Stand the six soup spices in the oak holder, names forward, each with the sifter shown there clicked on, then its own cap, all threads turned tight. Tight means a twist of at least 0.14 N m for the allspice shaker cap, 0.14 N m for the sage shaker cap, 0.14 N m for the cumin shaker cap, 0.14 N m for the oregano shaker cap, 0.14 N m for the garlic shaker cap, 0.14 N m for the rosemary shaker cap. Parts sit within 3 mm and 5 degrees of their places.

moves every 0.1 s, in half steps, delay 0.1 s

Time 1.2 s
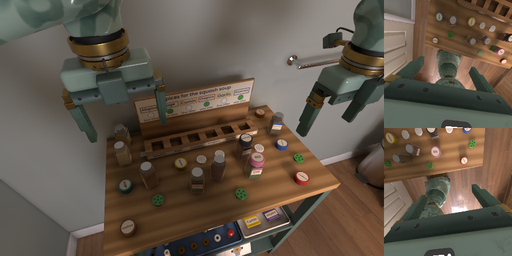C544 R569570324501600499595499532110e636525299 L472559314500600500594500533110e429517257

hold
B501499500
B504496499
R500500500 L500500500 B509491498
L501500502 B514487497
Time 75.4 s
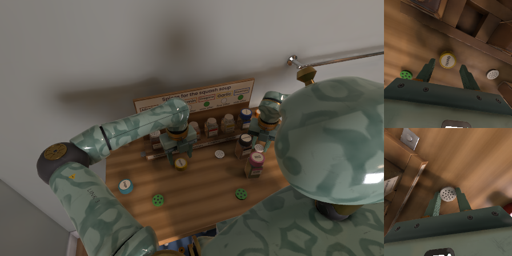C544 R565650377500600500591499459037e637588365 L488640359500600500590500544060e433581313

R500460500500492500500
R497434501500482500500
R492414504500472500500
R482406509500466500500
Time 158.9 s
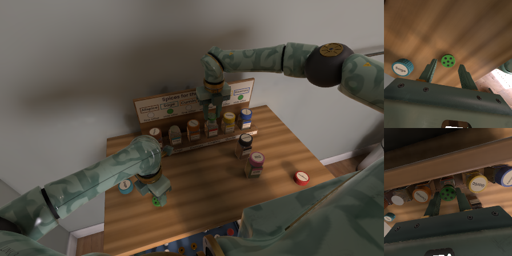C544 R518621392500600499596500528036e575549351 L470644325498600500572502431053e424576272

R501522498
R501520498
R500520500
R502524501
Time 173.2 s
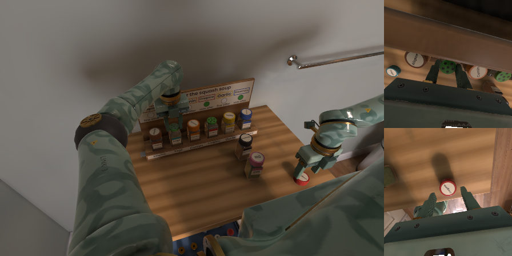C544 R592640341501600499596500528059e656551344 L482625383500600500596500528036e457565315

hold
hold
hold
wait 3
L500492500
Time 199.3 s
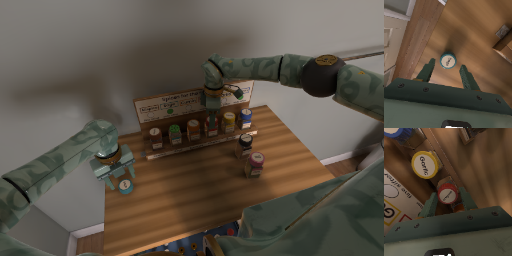C544 R518626391500600498493498400053e575555351 L441640337499600500581501559060e421568270

R509454493502484501500 L503532499
R519458488502472501505 L501526498
R528466480500464500500 L501518498
R535478472500462500500 L501512498500500500479
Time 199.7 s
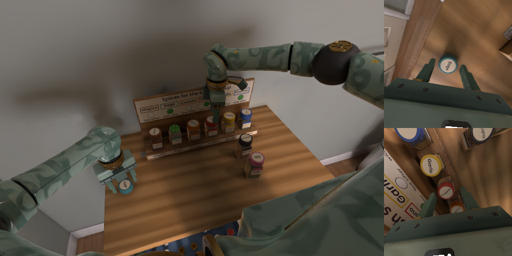C544 R521618390500600499507499400058e581549354 L441646337500600499581501559060e422570271

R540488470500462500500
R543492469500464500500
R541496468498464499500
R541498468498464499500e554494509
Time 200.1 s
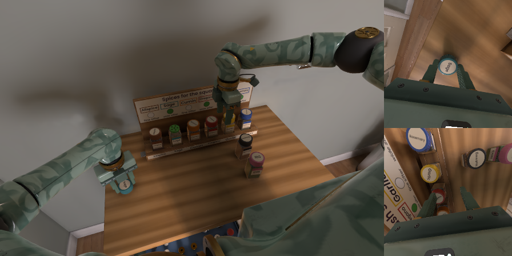C544 R529615384500600500533500406058e593544357 L441647337500600499581501559045e422571271

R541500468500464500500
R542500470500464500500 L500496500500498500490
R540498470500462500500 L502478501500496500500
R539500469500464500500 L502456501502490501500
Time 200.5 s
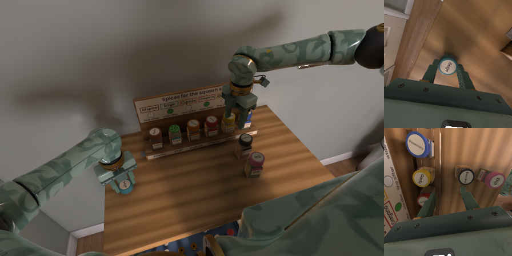C544 R537615377500600500557500418058e604542359 L441647337500600499580501559045e422571271

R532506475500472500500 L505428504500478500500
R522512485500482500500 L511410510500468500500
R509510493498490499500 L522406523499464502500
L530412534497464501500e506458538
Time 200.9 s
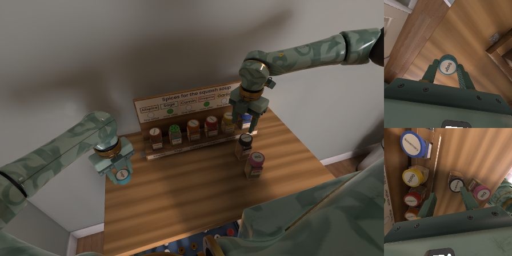C544 R543617373499600500571501430058e612541359 L443632338500600500569500572045e421566271

L541424546498462499500
R503500499 L550438556500462500500
L560456564500462500500
L564470571500462500500
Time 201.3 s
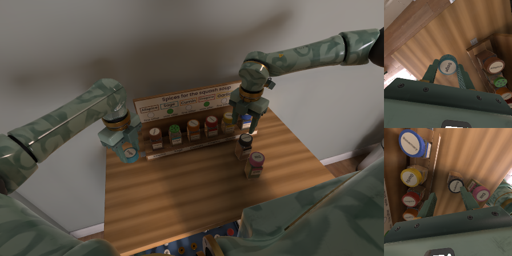C544 R543617373500600499572500430058e612541359 L452617349499600499547501588045e423558281

L567484575502462501500
L567494575502462501500
L569498575502462501500
L569500575502462501500
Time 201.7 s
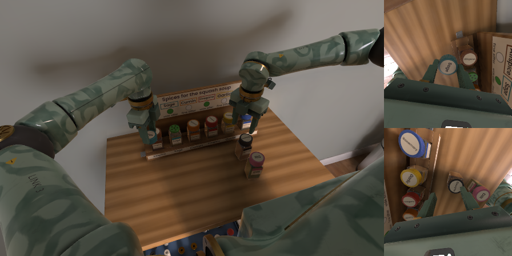C544 R543617373500600499572500430058e612541359 L465614364500600498521502598045e434555298

L567500575502464501500
L564500570502466501500
L551504554502472501500
L532508535502480501500
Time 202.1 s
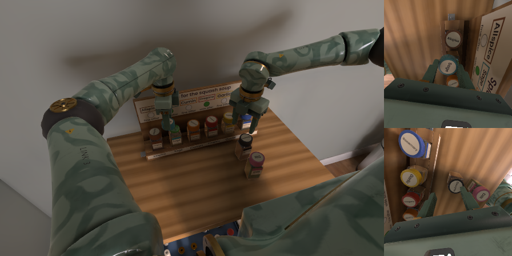C544 R543617373500600499572500430058e612541359 L479614379499600498495502600045e450554313

L513508517
hold
hold
hold
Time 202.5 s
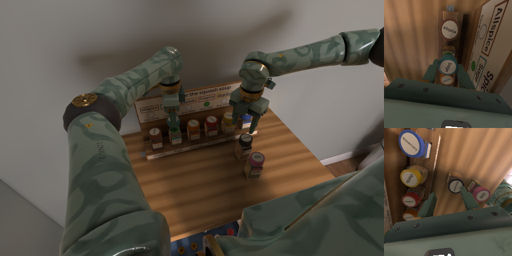C544 R543617373500600499572500430058e612541359 L482616383499600499489501599045e457555316

L501516498503500499500
L501532498
L499540497
L501536498501500498500
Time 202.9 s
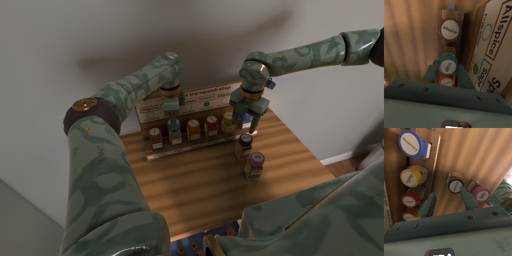C544 R543617373500600499572500430058e612542359 L482620383500600500489500599045e456557316

L500528500
L500518500502506501500
L500508500502544501500
L501506498502586501500
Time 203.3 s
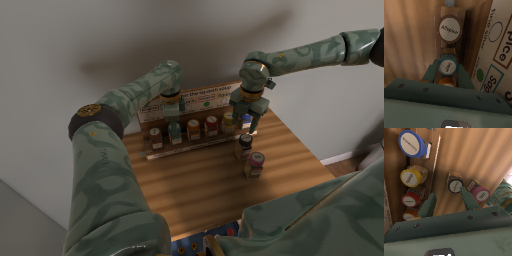C544 R543617373500600499572500430058e612541359 L482625383500600500494500600045e457560316

L500506500500608500500
L498506499500612500500
L498506499503612499500
L500504500503612499500
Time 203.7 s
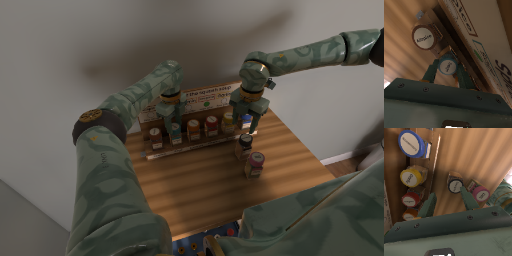C544 R543617373500600499572500430058e612542359 L482625383500600500564500577045e457563316

L500504500502614501500
L501504498502614501500
L501504498500614500500
L501504498500612500500
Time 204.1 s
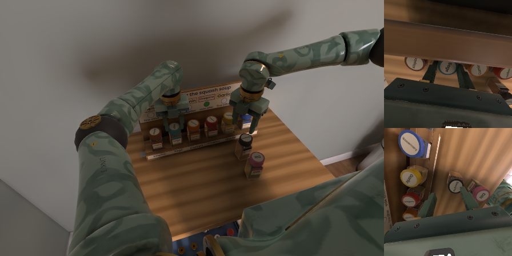C544 R543617373500600499572500430058e612542359 L482625383500600500600500508045e457566315

L501504498500612500500
L501504498501614498500
L501504498501614498500
L503504499500612500500
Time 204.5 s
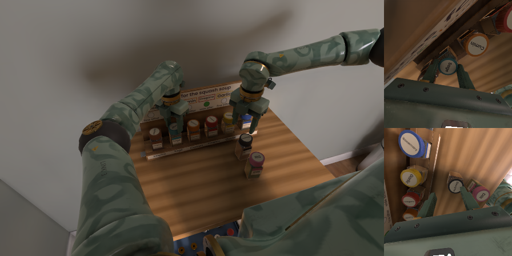C544 R543617373500600499572500430058e612542359 L482625383500600500575500433045e458568315

L503504499500612500500
L501504498502608501500
L501504496502582501500e499504497
L501504498500552500510
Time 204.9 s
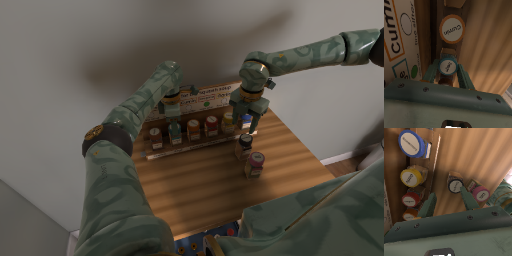C544 R543617373500600499572500430058e612541359 L482625383500600501508501400045e459571314

L503504499500526500509
hold
hold
L499498497500492500500
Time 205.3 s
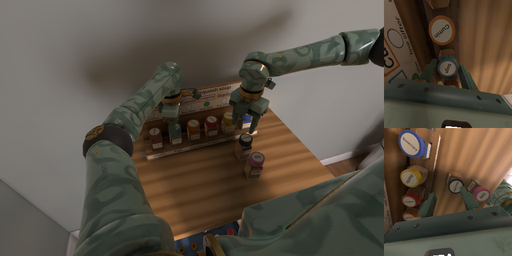C544 R543617373500600499572500430058e612541359 L482626383500600500491500400054e459571314

L499498497498454499500
L500498500498412499500
L500498500500388500500
L500498500500384500500
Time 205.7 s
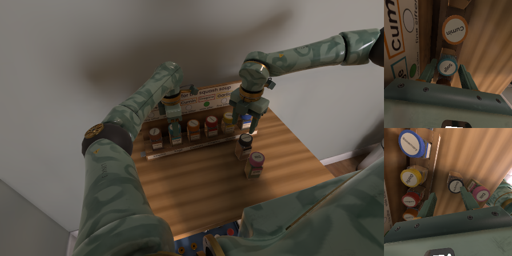C544 R543617373500600499572500430058e612541359 L482626383500600500533500406054e459570314

L501498498500384500500
L501500498498384499500
L500500500498384499500
L498498499498384499500
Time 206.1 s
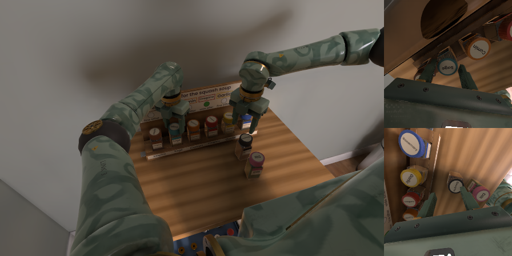C544 R543617373500600499572500430058e612541359 L482626383500600500592500461054e458568314

L501498498500386500500
L501498498500386500500
L501498498500384500500
L499500497500384500500e493482502
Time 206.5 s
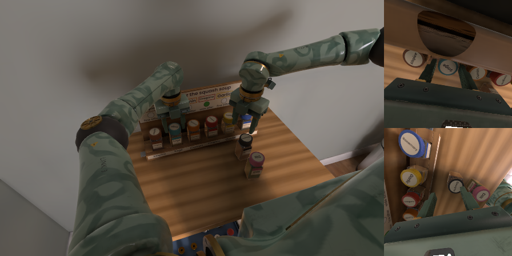C544 R543617373500600499572500430058e612541359 L482625383500600500591500542054e458566315

L501500498498384499500
L500498500499384497500
L500498500501384498500
L499498497500392500500
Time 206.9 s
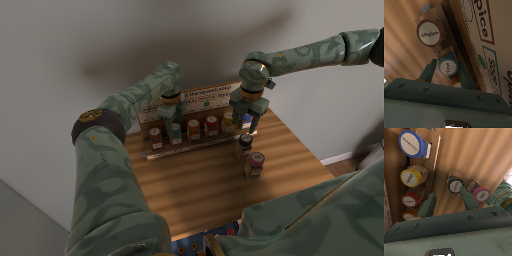C544 R543617373500600499572500430058e612541359 L482626383501600500530500595054e457563315

L501498498500430500500
hold
hold
hold
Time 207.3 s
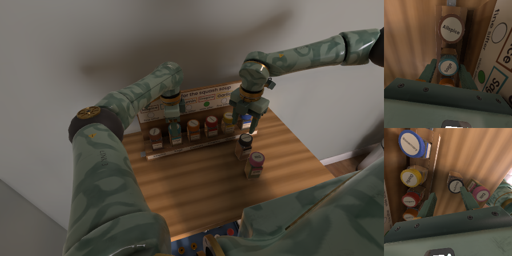C544 R543617373500600499572500430058e612541359 L482626383500600500489500599054e456561315

L500500500500500500486
hold
L501500498500500500492
hold
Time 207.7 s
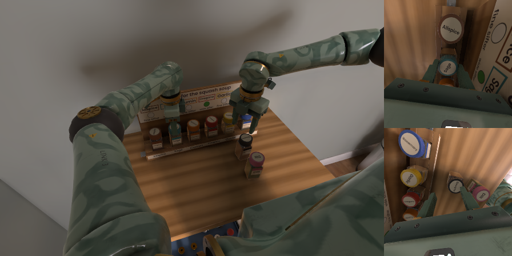C544 R543617373500600499572500430058e612541359 L482625383500600500489500599044e457561316

L501500498500526500492
L500500500500568500500
L502500501499600502500
L502500501499612502500
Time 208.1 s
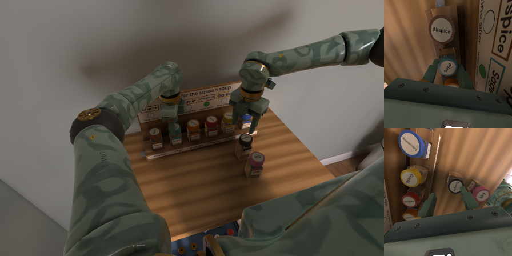C544 R543617373500600499572500430058e612541359 L482626383500600500520500598044e457562315

L503500499502614501500
L501500498501614498500
L500500500501614498500
L500500500500614500500
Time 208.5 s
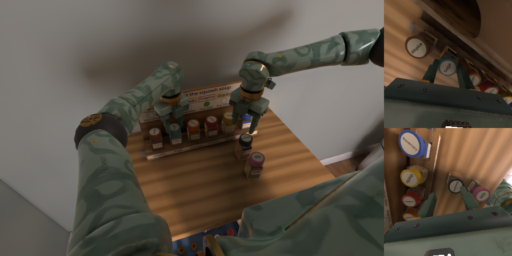C544 R543617373500600499572500430058e612541359 L482626383499600500585501552044e457565315

L503500499500614500500
L503500499500614500500
L503500499501614498500e501506498
L503500499501614498500
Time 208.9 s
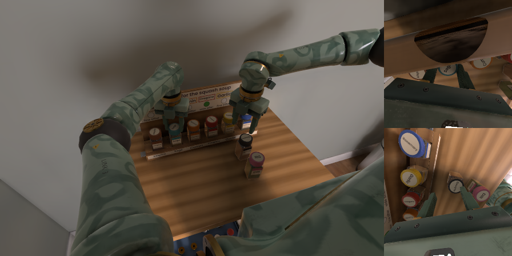C544 R543617373500600499572500430058e612541359 L482626383499600500596501473044e458568315

L503500499501616498500
L503500499500616500500
L503500499498614499500
L503500499499614497500
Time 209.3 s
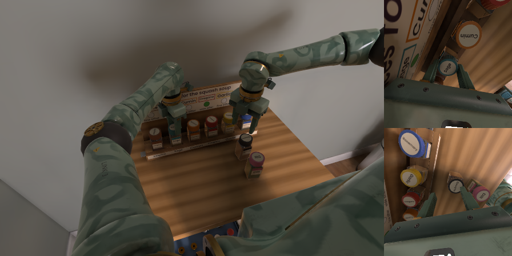C544 R543617373500600499572500430058e612541359 L482626383499600500546501411044e459569315

L501500498499596497500
L501500498501566498500
L501500498500536500510
L501500498500514500509
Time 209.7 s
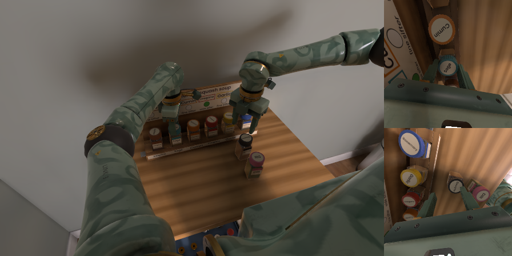C544 R543617373500600499572500430058e612541359 L482626383499600500488500401044e460571314

hold
hold
L499498497500476500500
L501498498500432500500
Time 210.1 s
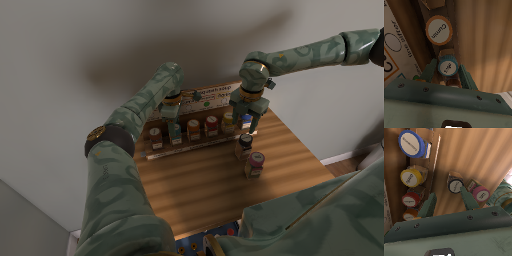C544 R543617373500600499572500430058e612541359 L482626383499600500486500401053e460571314

L500500500500398500500
L500500500500384500500
L500498500500384500500
L501498498500384500500
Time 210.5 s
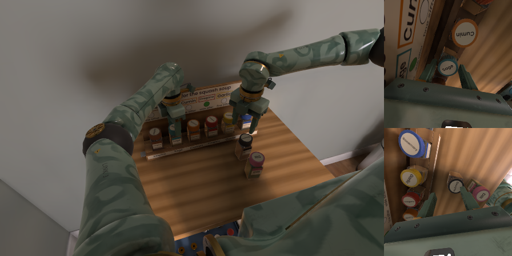C544 R543617373500600499572500430058e612541359 L482626383499600500554500416053e459570314

L501498498500384500500e493484502
L501498498500384500500
L500498500500384500500
L500498500500384500500
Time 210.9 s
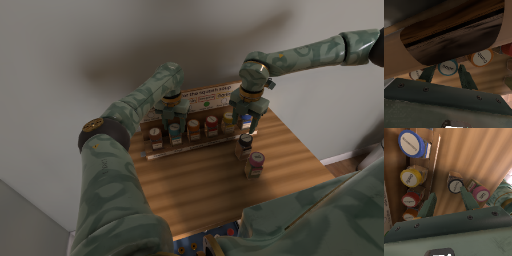C544 R543617373500600499572500430058e612542359 L482626383499600500599501484053e458567315

L501498498500386500500
L501500498500386500500
L501500498500384500500
L500498500500384500500
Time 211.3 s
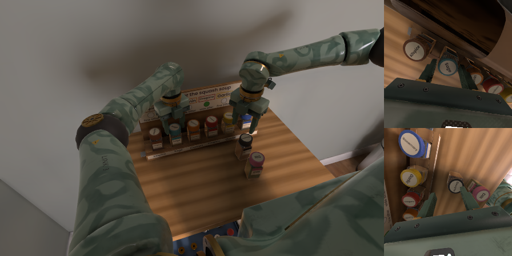C544 R543617373500600499572500430058e612542359 L482626383499600500579501562053e458565315

L501498498500384500500
L501498498500384500500
L500498500502410501500
L500500500502454501500
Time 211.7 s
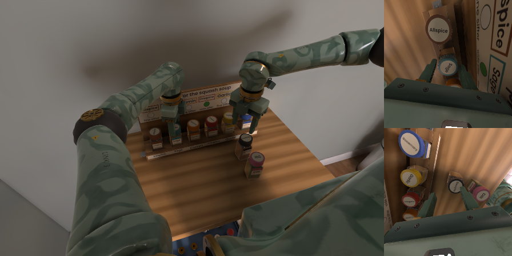C544 R543617373500600499572500430058e612542359 L482626383499600499508501600053e457563316

hold
hold
L501498498501500498486
hold
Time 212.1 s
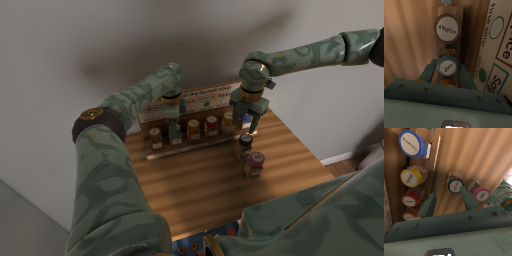C544 R543617373500600499572500430058e612542359 L482626383499600500497500600053e457562316

hold
hold
L501498498500526500500
L501500498500570500500
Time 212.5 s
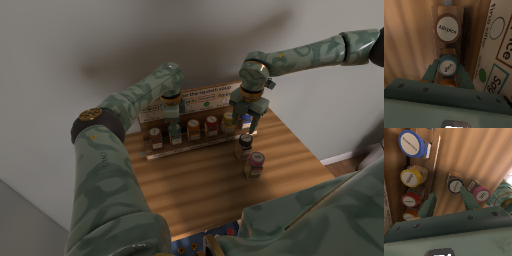C544 R543617373500600499572500430058e612542359 L482626383500600500498500600045e457562316

L501500498500602500490
L501500498500612500500
L501500498500612500500e504506501
L501500498500614500500
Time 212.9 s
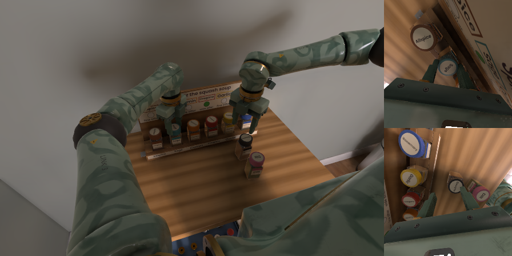C544 R543617373500600499572500430058e612542359 L482626383500600500564500577045e457565315

L501500498500614500500
L500500500500614500500
L500500500500614500500
L501500498500614500500
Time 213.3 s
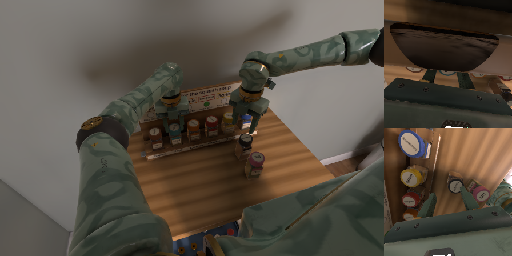C544 R543617373500600499572500430058e612541359 L482626383500600500600500506045e458566315

L503500499500614500500
L503500499500614500500
L503500499500614500500
L501500498500614500500
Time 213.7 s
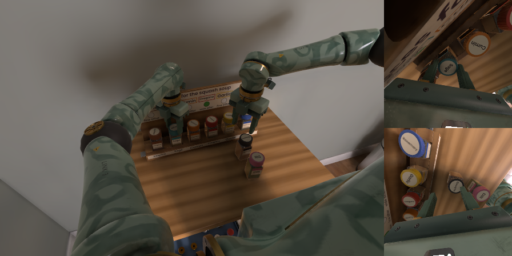C544 R543617373500600499572500430058e612541359 L482626383499600500573500431045e459569315

L501500498500616500500
L503500499500616500500
L501500498500600500500
L501500498500570500500
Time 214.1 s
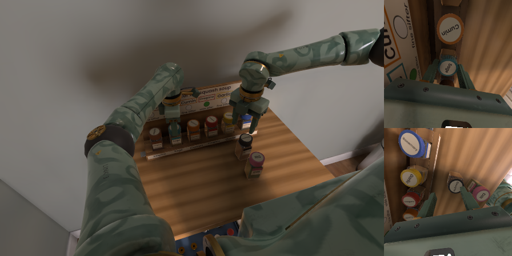C544 R543617373500600499572500430058e612541359 L482626383499600500502500400045e460571314

L501500498500540500510
L501500498500518500508
hold
hold
